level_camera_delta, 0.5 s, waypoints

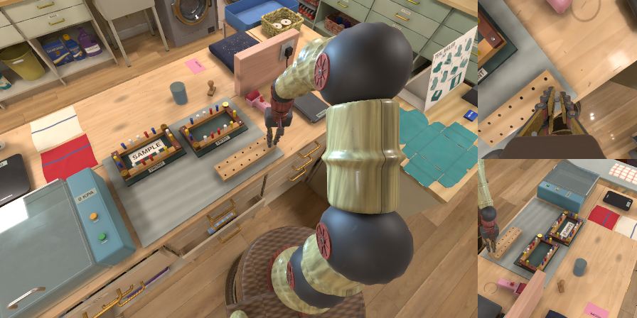R 142 768 539, 0 100 0, 100 0 1, 11. Camera 841, 0 86 51, 100 0 0

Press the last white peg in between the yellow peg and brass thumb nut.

R492426507501487500489
